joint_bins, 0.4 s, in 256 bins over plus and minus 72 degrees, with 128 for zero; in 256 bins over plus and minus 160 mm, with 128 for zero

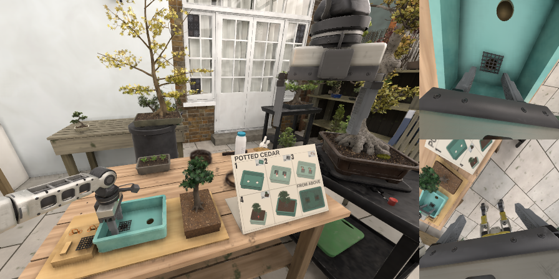R joints 141 5 -122 61 -35 98 -135, 455 -38 485, 0 0 -100, 0 -100 0, 110. L joints 29 72 -42 80 76 -77 128, 395 512 49, 0 0 -100, -81 -59 0, 57. Torso joints 421. Base. Camera 126 34 569, 86 34 -39, 37 -93 0

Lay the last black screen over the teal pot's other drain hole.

128 128 128 128 128 128 128 255 120 152 133 144 146 130 127 131 128 128 128 128
